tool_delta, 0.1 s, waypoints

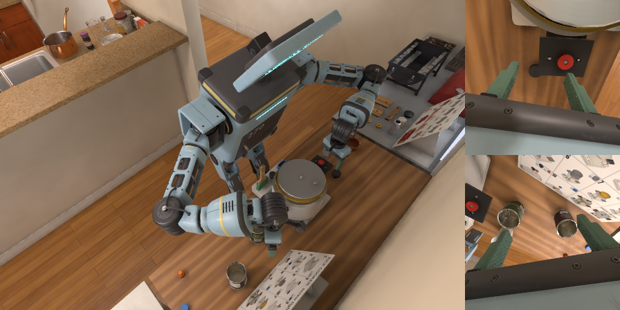R 67 898 347, 0 100 0, -5 0 -100, 100. L 375 1014 736, 0 100 0, -55 0 84, 70. Base. Camera 1209, -5 79 62, 100 7 0

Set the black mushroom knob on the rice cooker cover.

R500501501500500501500 L449497548500500513500 B499500500
